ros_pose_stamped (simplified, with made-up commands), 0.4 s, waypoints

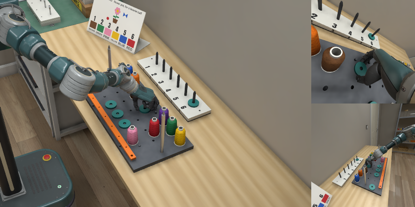R 510 -333 834, 0 1 -100, 95 -32 0, 46, tips 15 16 124, 24 76 126, 6 77 125, -10 40 66, -22 39 60. Base. Camera -128 -1621 2140, 35 66 -67, 89 -45 2
pose: {position: {x: 0.5099, y: -0.3327, z: 0.8338}, orientation: {x: -0.812, y: -0.584, z: -0.004, w: 0.003}}
gripper: {position: 0.0458}
thumb: {thumb_x: 0.0152, thumb_y: 0.0155, thumb_z: 0.1243}
index: {index_x: 0.0242, index_y: 0.0758, index_z: 0.1259}
middle: {middle_x: 0.0063, middle_y: 0.0767, middle_z: 0.1251}
ring: {ring_x: -0.0095, ring_y: 0.0403, ring_z: 0.0656}
little: {little_x: -0.0216, little_y: 0.0388, little_z: 0.0596}
base: {forward: 0.0000, left: 0.0000, turn_left: 0.000}

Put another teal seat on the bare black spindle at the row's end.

pose: {position: {x: 0.5090, y: -0.3320, z: 0.8356}, orientation: {x: -0.812, y: -0.583, z: 0.001, w: 0.008}}
gripper: {position: 0.0282}
thumb: {thumb_x: 0.0162, thumb_y: 0.0265, thumb_z: 0.1233}
index: {index_x: 0.0232, index_y: 0.0719, index_z: 0.1249}
middle: {middle_x: 0.0063, middle_y: 0.0717, middle_z: 0.1241}
ring: {ring_x: -0.0095, ring_y: 0.0403, ring_z: 0.0615}
little: {little_x: -0.0205, little_y: 0.0399, little_z: 0.0562}
base: {forward: 0.0002, left: 0.0000, turn_left: 0.000}
